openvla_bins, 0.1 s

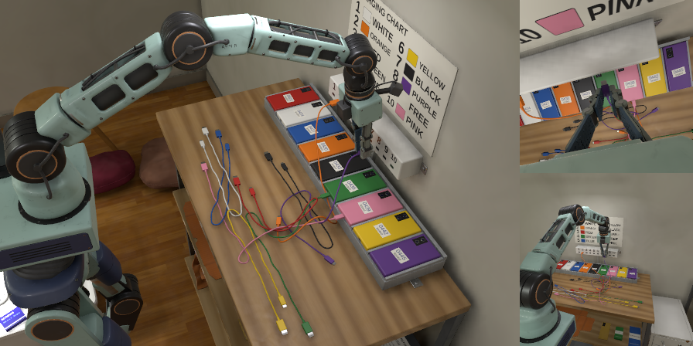R 250 -62 1328, 18 64 75, 37 66 -65, 15. Base. Camera 1087, -1 -70 -71

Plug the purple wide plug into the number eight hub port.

128 128 128 128 128 128 0 128 128 128
